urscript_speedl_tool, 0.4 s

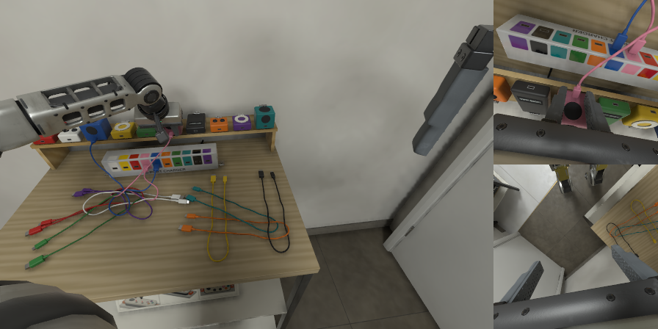R 213 111 132, 0 100 0, -91 0 42, 110. L -235 369 556, -6 87 48, -99 0 -13, 29. Base. Head 25 42. Camera 504, 0 67 74, 100 0 0

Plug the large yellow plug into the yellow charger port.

speedl(in_tool([0.000, 0.000, 0.000, 0.00, 0.00, 0.00]), a=5) # right
rq_move(0) # right
speedl(in_tool([0.066, -0.026, -0.116, 0.00, 0.00, 0.01]), a=5) # left
rq_move(188) # left
set_base([0.000, 0.000, 0.000])
set_head([0.00, 0.00])
